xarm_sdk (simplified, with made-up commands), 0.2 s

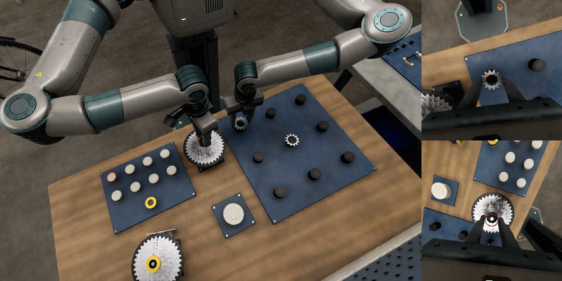R 477 -132 152, 6 0 -100, -96 -26 -5, 39. L 416 38 57, 0 0 -100, 1 100 0, 58. Base. Camera 797 -178 799, -42 9 -90, 33 94 -6
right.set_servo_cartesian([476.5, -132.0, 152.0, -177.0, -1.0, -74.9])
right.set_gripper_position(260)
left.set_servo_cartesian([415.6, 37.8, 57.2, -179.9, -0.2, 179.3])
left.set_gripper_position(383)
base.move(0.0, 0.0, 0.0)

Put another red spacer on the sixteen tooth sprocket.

right.set_servo_cartesian([476.7, -131.5, 148.8, -177.0, -0.7, -74.9])
right.set_gripper_position(193)
left.set_servo_cartesian([415.5, 37.1, 57.4, -180.0, -0.1, 179.3])
left.set_gripper_position(318)
base.move(0.0, -0.1, 0.0)
